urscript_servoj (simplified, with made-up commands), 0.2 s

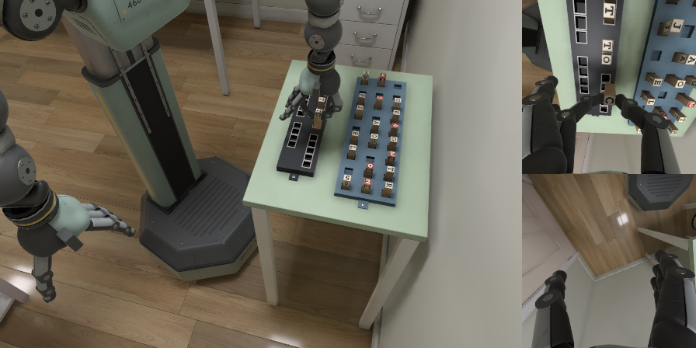R joints -7 126 -6 120 -59 23 37, 391 -467 232, 0 0 -100, 0 100 0, 126, tips 0 -75 145, 23 74 147, 0 74 147, -23 74 147. L joints 99 29 -112 109 -71 1 10, 474 124 97, 0 0 -100, 93 36 0, 13, tips 0 17 144, 23 -80 144, 0 -14 146, -23 -84 143. Torso joints 765. Base. Camera 811 -484 803, -40 44 -81, 80 59 -7
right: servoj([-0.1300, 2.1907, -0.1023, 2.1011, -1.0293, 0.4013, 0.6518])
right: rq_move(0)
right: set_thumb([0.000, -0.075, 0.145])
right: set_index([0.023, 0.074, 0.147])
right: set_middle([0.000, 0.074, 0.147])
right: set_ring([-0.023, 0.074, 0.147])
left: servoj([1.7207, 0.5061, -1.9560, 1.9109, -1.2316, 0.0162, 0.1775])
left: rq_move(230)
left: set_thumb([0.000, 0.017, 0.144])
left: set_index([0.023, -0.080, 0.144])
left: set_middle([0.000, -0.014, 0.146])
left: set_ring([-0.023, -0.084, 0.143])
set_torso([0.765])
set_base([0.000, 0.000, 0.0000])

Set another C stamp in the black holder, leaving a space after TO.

right: servoj([-0.1327, 2.1891, -0.1024, 2.1013, -1.0276, 0.3980, 0.6525])
left: servoj([1.7175, 0.5029, -1.9728, 1.9258, -1.2153, 0.0059, 0.1925])
left: rq_move(255)
left: set_thumb([0.000, 0.010, 0.142])
left: set_index([0.023, -0.078, 0.145])
left: set_middle([0.000, -0.002, 0.142])
left: set_ring([-0.023, -0.088, 0.141])
set_torso([0.766])
set_base([0.000, 0.000, -0.0002])
